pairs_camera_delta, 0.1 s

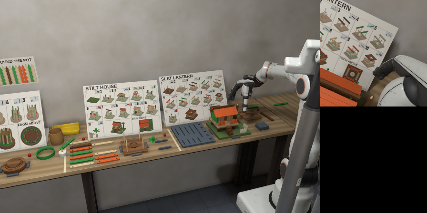R 456 -18 1612, -19 89 42, -23 -46 86, 136, tips 21 -16 175, 34 148 177, 9 149 178, -14 57 94, -31 56 84. Base. Camera 871, -1 -89 -46

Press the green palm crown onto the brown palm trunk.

position x=-12 y=+1 z=-5 rotation rx=-0.1 ry=+0.9 rz=+0.5 grip=-1 thumb thumb_x=+0 thumb_y=+5 thumb_z=+1 index index_x=+0 index_y=-9 index_z=+1 middle middle_x=+0 middle_y=-6 middle_z=+0 ring ring_x=+0 ring_y=+0 ring_z=+0 little little_x=+0 little_y=+0 little_z=+0
